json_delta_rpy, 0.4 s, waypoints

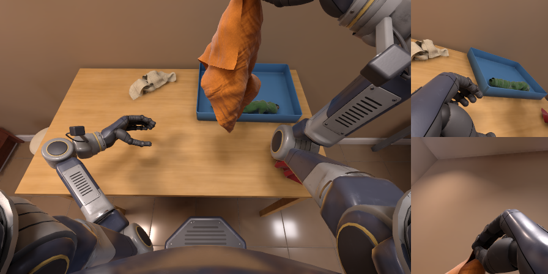R 415 -58 1406, 51 71 -48, 28 40 88, 0, tips 13 49 120, 19 54 125, 4 54 125, -13 49 122, -27 51 109. L 409 184 1011, -1 -90 -44, -100 2 -1, 59, tips 15 -10 124, 21 -84 126, 4 -84 125, -12 -84 122, -28 -87 109. Base. Head 0 60. Camera 100 0 1522, 50 0 -87, 0 -100 0

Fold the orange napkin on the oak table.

{"right": {"position": {"x": -0.3, "y": -0.2, "z": 5.2}, "rotation": {"roll": 0.5, "pitch": -0.1, "yaw": 0.3}, "thumb": {"thumb_x": 5.2, "thumb_y": 16.8, "thumb_z": -8.2}, "index": {"index_x": 0.8, "index_y": -15.4, "index_z": -6.4}, "middle": {"middle_x": 0.5, "middle_y": -5.3, "middle_z": -2.6}, "ring": {"ring_x": 0.0, "ring_y": -0.1, "ring_z": 0.0}, "little": {"little_x": 0.0, "little_y": -0.1, "little_z": 0.0}}, "left": {"position": {"x": -1.3, "y": -0.4, "z": 0.4}, "rotation": {"roll": -1.2, "pitch": 0.3, "yaw": 1.1}, "thumb": {"thumb_x": 0.2, "thumb_y": -0.4, "thumb_z": 0.0}, "index": {"index_x": 0.0, "index_y": -0.2, "index_z": 0.0}, "middle": {"middle_x": 0.0, "middle_y": -0.2, "middle_z": 0.0}, "ring": {"ring_x": 0.0, "ring_y": -0.9, "ring_z": 0.0}, "little": {"little_x": 0.1, "little_y": 0.0, "little_z": 0.0}}, "base": {"forward": 0.0, "left": 0.1, "turn_left": 0.0}}
